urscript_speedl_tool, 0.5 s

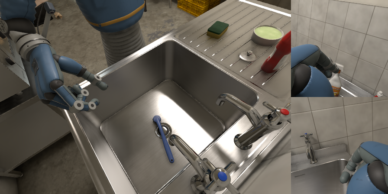R -196 372 271, 67 74 -5, 8 -14 -99, 40, tips 27 24 198, 31 110 179, 11 70 120, -19 64 107. L 321 73 787, 6 68 -73, -98 17 7, 154, tips 26 17 196, 37 -167 198, 7 -168 200, -22 -169 194. Camera 743, -9 82 56, 99 11 0

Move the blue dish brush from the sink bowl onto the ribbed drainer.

speedl(in_tool([0.011, 0.026, 0.116, -0.04, -0.26, -0.67]), a=5) # right
rq_move(221) # right
set_thumb([0.005, 0.029, -0.023]) # right
set_index([0.002, -0.012, -0.004]) # right
set_middle([0.000, 0.001, -0.006]) # right
set_ring([0.000, 0.000, -0.005]) # right
speedl(in_tool([0.001, -0.004, -0.005, 0.00, 0.00, 0.00]), a=5) # left
rq_move(0) # left
set_thumb([0.000, 0.000, 0.000]) # left
set_index([0.000, 0.000, 0.000]) # left
set_middle([0.000, 0.000, 0.000]) # left
set_ring([0.000, 0.000, 0.000]) # left
